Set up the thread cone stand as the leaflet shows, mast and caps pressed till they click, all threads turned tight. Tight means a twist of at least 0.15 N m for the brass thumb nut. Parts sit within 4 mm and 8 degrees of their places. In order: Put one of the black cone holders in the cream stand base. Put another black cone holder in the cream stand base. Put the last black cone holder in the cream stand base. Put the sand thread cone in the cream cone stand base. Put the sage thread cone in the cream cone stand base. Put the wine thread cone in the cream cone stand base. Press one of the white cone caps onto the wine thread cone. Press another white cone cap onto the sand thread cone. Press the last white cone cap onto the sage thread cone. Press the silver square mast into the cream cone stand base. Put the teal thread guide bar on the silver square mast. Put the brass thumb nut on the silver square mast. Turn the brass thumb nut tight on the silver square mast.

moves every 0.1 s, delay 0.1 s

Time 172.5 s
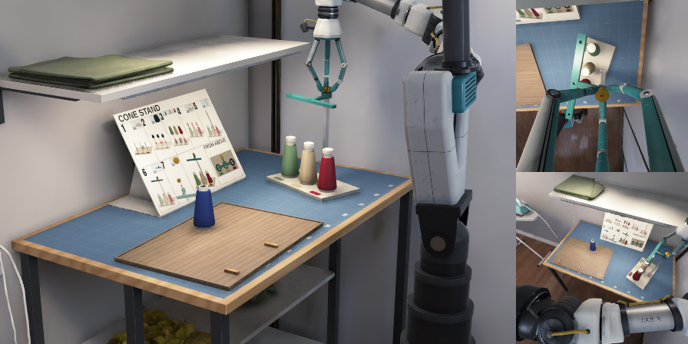C517 R550615842500600499597500523021t500484699i516507699m485510699e625568800

R501498497500576500500i485496495
R501498497500576500500
R501498497500576499500e498499500
R500498497500576499500
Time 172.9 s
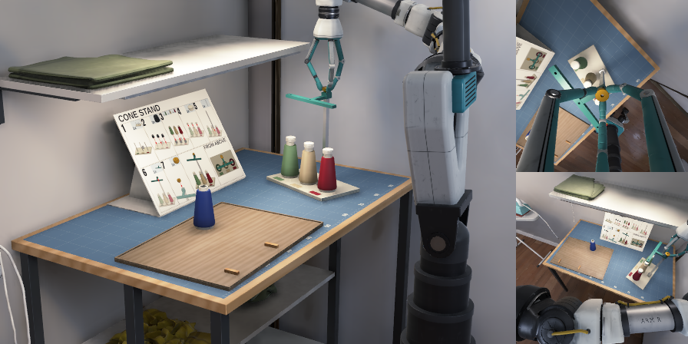C517 R550615842499600500584500446021t500484699i516506699m485510699e626568800

R500498497500576499500
R500499496500575500500t500510497i485497495
R500499497500575500500
R500498497500576500500e498498500
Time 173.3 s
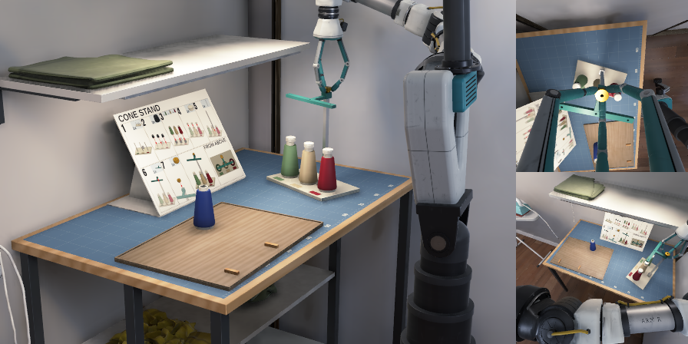C517 R550615842500600500521500402021t500484699i515506699m485510699e626568800

R499498497500576500500
R499498497500576500500
R499498497500576500500
R499499497500576500500i485498496
